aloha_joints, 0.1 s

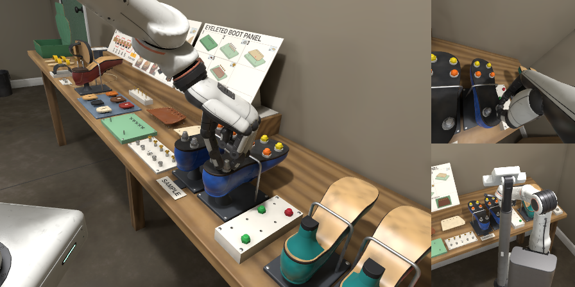R joints -45 -4 128 -56 41 66, 460 291 131, 0 1 -100, 100 1 0, 1, tips 18 51 176, 24 82 178, 9 64 89, -14 61 80, -31 59 72. Torso joints 439. Base. Camera 458 -233 458, -4 88 -48, 100 8 6
[-0.781, -0.061, 2.236, -0.970, 0.722, 1.154, 0.01, 0.018, 0.051, 0.176, 0.024, 0.082, 0.178, 0.009, 0.064, 0.089, -0.014, 0.061, 0.080, -0.031, 0.059, 0.072, 0.439, 0.000, 0.000, 0.000]

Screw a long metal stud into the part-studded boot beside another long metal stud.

[-0.855, 0.015, 2.156, -1.073, 0.989, 1.380, 0.00, 0.028, 0.074, 0.168, 0.026, 0.061, 0.170, 0.009, 0.064, 0.089, -0.015, 0.061, 0.080, -0.030, 0.059, 0.073, 0.439, 0.000, 0.000, 0.000]
